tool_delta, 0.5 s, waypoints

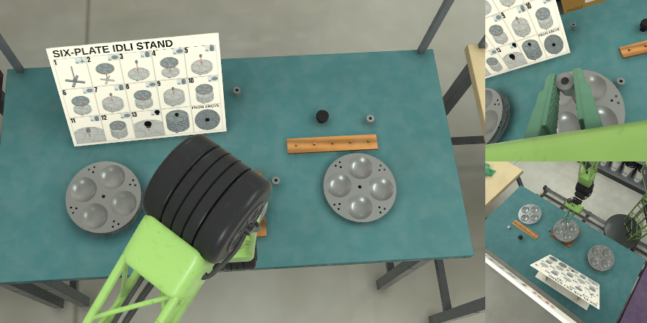R -20 1285 454, -5 55 84, 100 0 6, 20. Base. Camera 1497, 1 93 36, 100 -1 0

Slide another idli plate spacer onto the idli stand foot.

R440500539500500500490 B500500500
